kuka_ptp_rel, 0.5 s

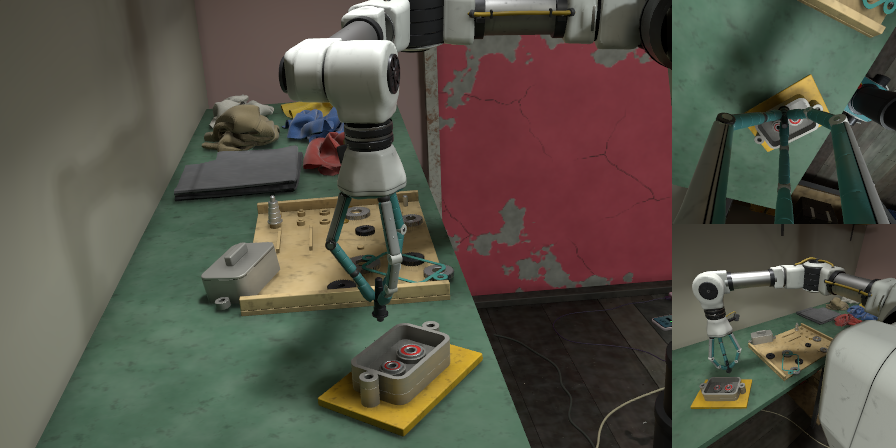R joints 97 8 -94 83 -87 88 78, 492 125 115, 0 0 -100, -100 6 0, 8, tips 0 -10 198, 9 6 199, -9 6 199. Torso joints 314. Base. Camera 443 1108 608, 9 -93 -37, -99 -7 -8

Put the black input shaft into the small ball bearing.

PTP_REL {A1 -1.52, A2 -4.80, A3 -0.84, A4 -3.83, A5 -1.03, A6 -1.26, A7 1.01}
GRIP(0.0)
